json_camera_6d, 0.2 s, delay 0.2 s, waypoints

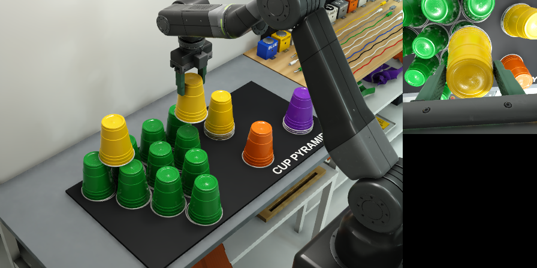R -27 -134 1485, -2 76 65, 71 -45 54, 66. Base. Camera 1143, 2 -76 -65
{"arm": {"position": [-0.027, -0.134, 1.485], "rotation": [-0.704, -0.472, 0.530, 0.710, -0.449, 0.543], "gripper": 0.066}, "base": [0.000, 0.000, 0.000]}

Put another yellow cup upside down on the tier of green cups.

{"arm": {"position": [-0.088, -0.075, 1.430], "rotation": [-0.704, -0.472, 0.531, 0.710, -0.444, 0.546], "gripper": 0.064}, "base": [0.000, 0.000, 0.000]}
